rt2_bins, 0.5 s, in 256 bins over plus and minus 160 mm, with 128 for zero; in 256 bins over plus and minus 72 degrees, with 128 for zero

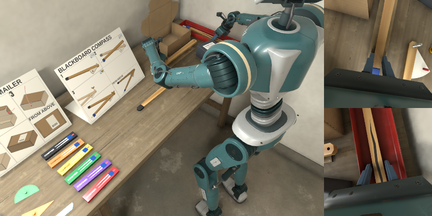R 638 -387 25, 47 13 -87, 25 -97 -1, 38. L 602 69 39, 10 -44 -89, -97 -24 1, 22. Base. Camera -357 776 976, 54 -40 -74, -59 -80 0

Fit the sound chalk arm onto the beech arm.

0 122 126 168 128 128 128 166 124 127 146 128 128 128 255 128 128 128
